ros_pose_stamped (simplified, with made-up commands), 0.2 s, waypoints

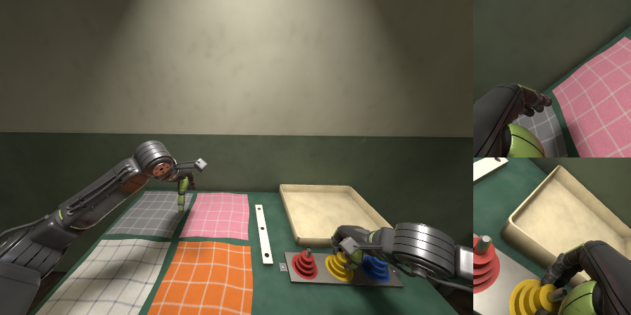R 403 -286 859, 0 0 -100, 100 1 0, 25, tips 15 25 125, 24 64 125, 6 65 125, -10 43 56, -22 42 51. L 535 189 952, 0 0 -100, -100 0 0, 96, tips 15 12 123, 21 -106 124, 4 -106 125, -13 -107 122, -28 -104 102. Base. Camera 113 3 1307, 90 4 -44, 4 -100 0
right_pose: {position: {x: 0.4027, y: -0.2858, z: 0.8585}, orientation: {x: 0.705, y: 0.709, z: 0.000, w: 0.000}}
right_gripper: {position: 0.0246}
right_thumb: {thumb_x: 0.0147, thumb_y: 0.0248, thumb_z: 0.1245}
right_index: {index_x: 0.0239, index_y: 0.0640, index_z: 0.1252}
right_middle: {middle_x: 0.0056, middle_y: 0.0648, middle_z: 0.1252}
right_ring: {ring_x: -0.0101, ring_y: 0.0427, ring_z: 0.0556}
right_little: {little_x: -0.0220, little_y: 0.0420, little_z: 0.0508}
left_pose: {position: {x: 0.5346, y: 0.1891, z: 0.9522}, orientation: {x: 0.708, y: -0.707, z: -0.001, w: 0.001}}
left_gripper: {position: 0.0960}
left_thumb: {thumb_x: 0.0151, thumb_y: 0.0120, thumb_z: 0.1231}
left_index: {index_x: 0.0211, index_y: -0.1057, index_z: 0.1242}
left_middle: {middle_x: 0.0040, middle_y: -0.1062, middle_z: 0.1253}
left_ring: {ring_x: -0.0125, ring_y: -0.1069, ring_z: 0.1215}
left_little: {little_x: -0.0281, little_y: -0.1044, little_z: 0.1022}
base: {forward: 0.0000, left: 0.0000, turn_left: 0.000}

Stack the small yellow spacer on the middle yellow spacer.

right_pose: {position: {x: 0.4023, y: -0.2855, z: 0.8582}, orientation: {x: 0.705, y: 0.709, z: 0.000, w: 0.000}}
right_gripper: {position: 0.0290}
right_thumb: {thumb_x: 0.0146, thumb_y: 0.0218, thumb_z: 0.1245}
right_index: {index_x: 0.0250, index_y: 0.0670, index_z: 0.1252}
right_middle: {middle_x: 0.0056, middle_y: 0.0684, middle_z: 0.1252}
right_ring: {ring_x: -0.0106, ring_y: 0.0422, ring_z: 0.0559}
right_little: {little_x: -0.0213, little_y: 0.0411, little_z: 0.0512}
left_pose: {position: {x: 0.5344, y: 0.1892, z: 0.9524}, orientation: {x: 0.708, y: -0.707, z: -0.001, w: 0.001}}
